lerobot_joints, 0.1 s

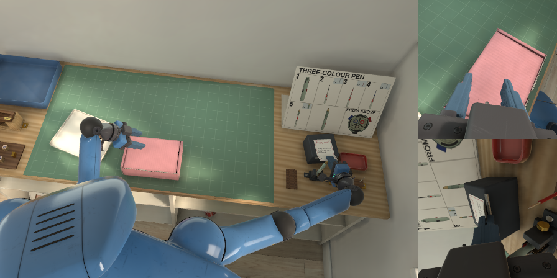R joints 61 52 37 59 -72 9, 573 -734 89, 86 13 -49, -48 -8 -87, 1. L joints -4 20 116 40 -110 -41, 541 53 145, 26 -62 -74, -93 -38 0, 48. Torso joints 572. Base. Camera -94 -205 1381, 48 -1 -88, 9 -99 6
{"right_j1.pos": 61.1, "right_j2.pos": 52.1, "right_j3.pos": 36.6, "right_j4.pos": 59.3, "right_j5.pos": -71.6, "right_j6.pos": 8.9, "right_grip.pos": 1, "left_j1.pos": -3.8, "left_j2.pos": 20.1, "left_j3.pos": 116.3, "left_j4.pos": 39.6, "left_j5.pos": -109.6, "left_j6.pos": -41.3, "left_grip.pos": 51, "t1.pos": 572.3, "forward.pos": 0.0, "left.pos": 0.0, "turn_left.pos": 0.0}

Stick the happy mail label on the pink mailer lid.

{"right_j1.pos": 61.3, "right_j2.pos": 50.9, "right_j3.pos": 40.6, "right_j4.pos": 58.0, "right_j5.pos": -73.3, "right_j6.pos": 11.6, "right_grip.pos": 0, "left_j1.pos": -3.8, "left_j2.pos": 20.1, "left_j3.pos": 116.5, "left_j4.pos": 39.6, "left_j5.pos": -109.7, "left_j6.pos": -41.2, "left_grip.pos": 51, "t1.pos": 571.8, "forward.pos": -0.1, "left.pos": 0.2, "turn_left.pos": 0.0}
